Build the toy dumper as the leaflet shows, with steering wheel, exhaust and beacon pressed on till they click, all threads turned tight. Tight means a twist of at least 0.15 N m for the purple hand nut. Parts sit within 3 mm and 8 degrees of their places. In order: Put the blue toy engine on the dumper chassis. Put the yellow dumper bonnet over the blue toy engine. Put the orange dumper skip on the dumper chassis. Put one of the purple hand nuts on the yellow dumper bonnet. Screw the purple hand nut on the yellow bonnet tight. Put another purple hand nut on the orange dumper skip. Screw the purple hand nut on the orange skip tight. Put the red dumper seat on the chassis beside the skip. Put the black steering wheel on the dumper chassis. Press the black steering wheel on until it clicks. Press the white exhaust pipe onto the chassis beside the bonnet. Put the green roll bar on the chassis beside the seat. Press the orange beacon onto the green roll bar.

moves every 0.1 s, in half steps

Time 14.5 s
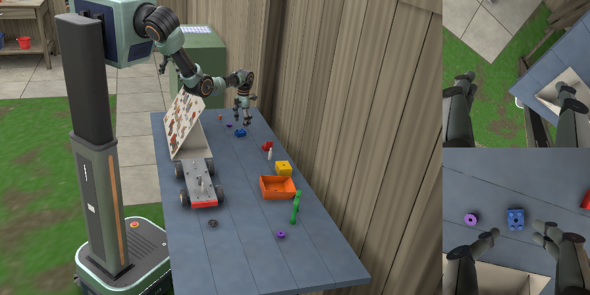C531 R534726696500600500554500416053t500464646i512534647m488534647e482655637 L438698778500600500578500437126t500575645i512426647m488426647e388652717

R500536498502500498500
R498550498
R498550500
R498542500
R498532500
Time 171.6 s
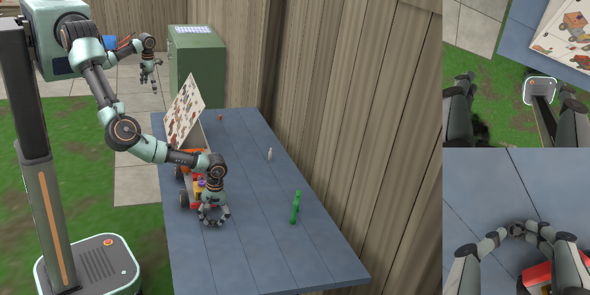C531 R501739524500600500404500526030t500476645i512523646m488523646e429648515 L414698735500600500552500415126t500575645i512426647m488426647e350657693

Ri500494498m500494498
R498494500t500509497i500493498m500492498
R498470500
R498442500
R498408498
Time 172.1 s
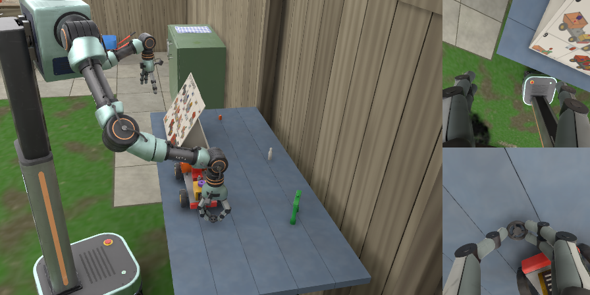C531 R501732524500600500404500526028t500477645i512522646m488522646e428645511 L415698735500600500552500415126t500575645i512426647m488426647e350657693

R496384500
R491376513
R485384533502498500500
R473416568502494500500
R462452597500492500500
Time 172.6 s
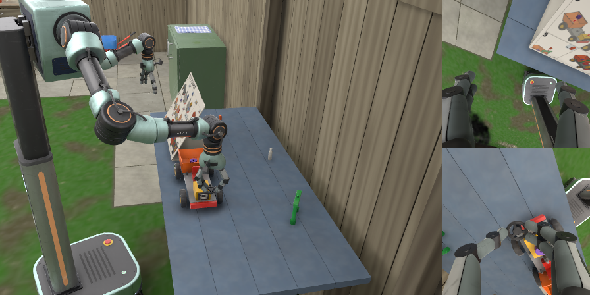C531 R497706533501600500403501524028t500477645i512522646m488522646e429628496 L414698735500600500552500415126t500575645i512426647m488426647e350657693

R457476616500490500500
R458488619500490500500
R458498619502492500500
R459508609502492500500
R470526579
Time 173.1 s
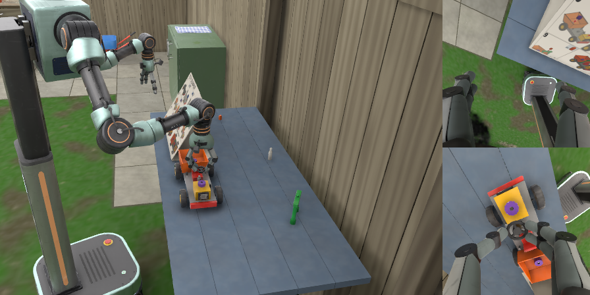C531 R488705559501600500401501517028t500477645i512522646m488522646e424648512 L415698736500600500552500415126t500575645i512426647m488426647e350657693

R481540546500496500500
R492530515
R496512504
R498500498500500500500
hold
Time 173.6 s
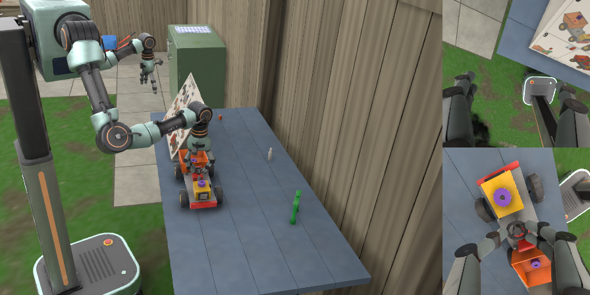C531 R486711566500600500401500515028t500477645i512522646m488522646e420655520 L414698735500600500552500415126t500575645i512426647m488426647e350657693

R498500498
R500510500
R500520502498500498500
R500522504
R498520502
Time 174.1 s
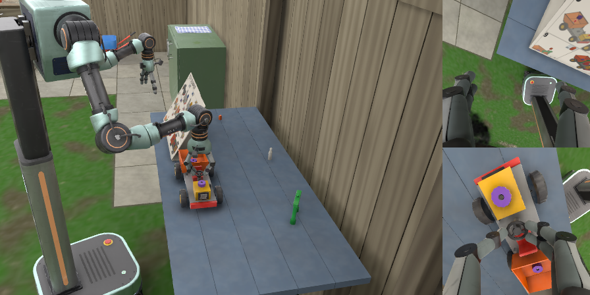C531 R486715566501600499401501515028t500477645i512522646m488522646e419657523 L414698736500600500552500415126t500575645i512426647m488426647e350657693

R498510500
hold
hold
R498500498t500506499i500495499m500494499
Rt500502500i500498500m500498500
R498498498500500502500t500499500i500501500m500501500
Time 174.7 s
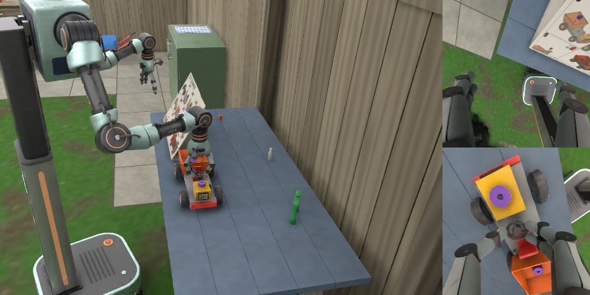C531 R486716566501600499401501515029t500476645i512522646m488523647e419657523 L414698736500600500552500415126t500575645i512426647m488426647e350657693

R498496498502500504500t500498500i500502500m500502500
R500488498501500508500i500502500
R500480498503500510500
R498484500501500508500i500501500m500501500
Rt500499500i500501500m500501500
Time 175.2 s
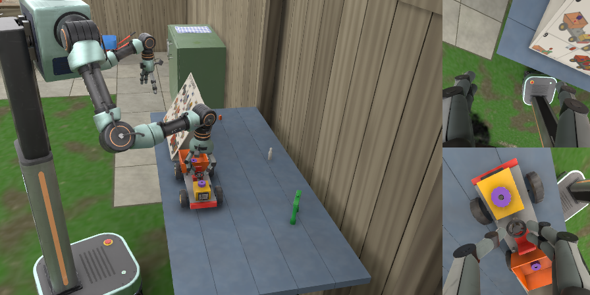C531 R486714566494600500401494515033t500475645i512524646m488525647e422656523 L415698735500600500552500415126t500575645i512426647m488426647e350657693

Ri500502500m500501500
Rt500499500m500501500
Rt500504500i500496500m500496500
R500498500502500502500m500495500
R500498500502500504500t500505500m500495500
R500500498t500504500i500496500m500495500
